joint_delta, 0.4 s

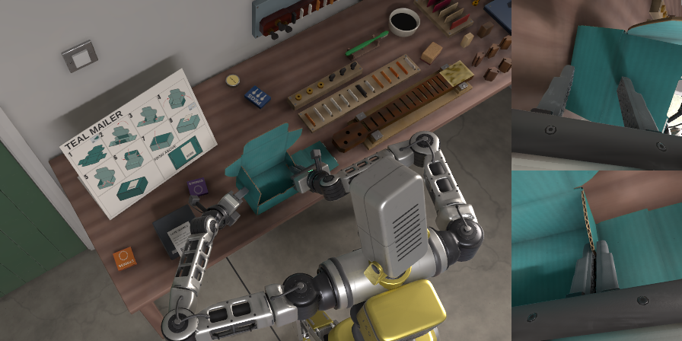R joints 81 15 -100 108 -153 76 95, 484 53 31, 73 22 -64, 23 -97 -7, 2. L joints 77 90 -90 121 -63 31 33, 426 257 81, 50 -64 -58, 15 -60 78, 51. Torso joints 330. Base. Camera -226 448 1638, 42 -15 -90, -33 -94 1

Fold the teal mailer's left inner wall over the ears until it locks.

R521474480488516526493498 L516440501529298521707501 B500500500
